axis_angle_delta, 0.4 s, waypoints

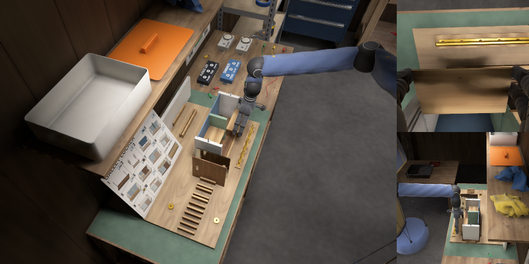R 859 -499 124, 5 0 -100, 1 100 0, 146, tips 0 -86 177, 15 82 179, -15 84 179. Base. Camera 615 493 1332, 28 -54 -79, -89 -45 -1

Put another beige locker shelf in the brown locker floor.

position: 0.8 0.1 0.0; gripper: 13.2; thumb: 0.0 1.6 0.4; index: 0.0 -1.4 0.3; middle: 0.0 -1.5 0.4
base: 0.0 0.0 0.0
